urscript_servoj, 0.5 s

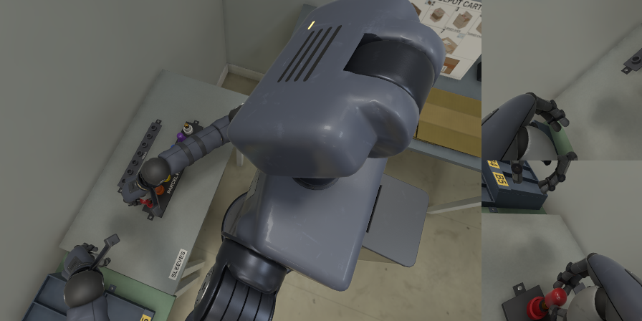R joints 33 -1 -63 90 13 -73 28, 456 154 957, 0 0 -100, 77 64 0, 19, tips 15 32 124, 24 66 125, 7 64 125, -10 42 56, -22 42 51. L joints 11 76 -33 121 39 -53 50, 458 354 1009, 0 0 -100, -100 0 0, 36, tips 15 -21 124, 24 -72 125, 7 -73 126, -10 -41 65, -21 -39 60. Torso joints 854. Base. Camera 96 153 1777, 14 -31 -94, -90 -44 0
servoj([0.5818, -0.0221, -1.0930, 1.5739, 0.2243, -1.2724, 0.4821]) # right
rq_move(205) # right
set_thumb([0.015, 0.032, 0.124]) # right
set_index([0.024, 0.066, 0.125]) # right
set_middle([0.007, 0.064, 0.125]) # right
set_ring([-0.010, 0.042, 0.056]) # right
set_little([-0.022, 0.042, 0.051]) # right
servoj([0.1970, 1.3231, -0.5758, 2.1079, 0.6772, -0.9186, 0.8784]) # left
rq_move(159) # left
set_thumb([0.015, -0.021, 0.124]) # left
set_index([0.024, -0.072, 0.125]) # left
set_middle([0.007, -0.073, 0.126]) # left
set_ring([-0.010, -0.041, 0.065]) # left
set_little([-0.021, -0.039, 0.060]) # left
set_torso([0.854])
set_base([0.000, 0.000, 0.0000])

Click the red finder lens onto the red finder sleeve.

servoj([0.5533, -0.0121, -1.1049, 1.5359, 0.2042, -1.2123, 0.4810]) # right
rq_move(245) # right
set_thumb([0.016, 0.043, 0.121]) # right
set_index([0.023, 0.060, 0.124]) # right
set_middle([0.006, 0.059, 0.123]) # right
set_ring([-0.011, 0.042, 0.056]) # right
set_little([-0.021, 0.041, 0.052]) # right
servoj([0.1976, 1.3224, -0.5758, 2.1074, 0.6776, -0.9191, 0.8776]) # left
rq_move(160) # left
